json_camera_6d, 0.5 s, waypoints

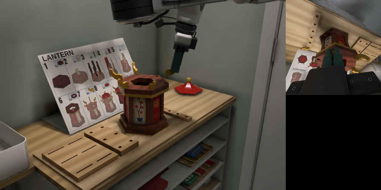R 110 -92 1004, -20 90 39, -12 37 -92, 7. Base. Camera 527, -1 -93 -38
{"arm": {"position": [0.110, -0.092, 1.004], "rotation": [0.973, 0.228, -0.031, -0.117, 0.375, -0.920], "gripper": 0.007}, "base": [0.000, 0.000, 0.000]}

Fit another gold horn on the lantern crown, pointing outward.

{"arm": {"position": [0.104, -0.085, 1.001], "rotation": [0.960, 0.261, -0.103, -0.199, 0.373, -0.906], "gripper": 0.000}, "base": [0.000, 0.000, 0.000]}
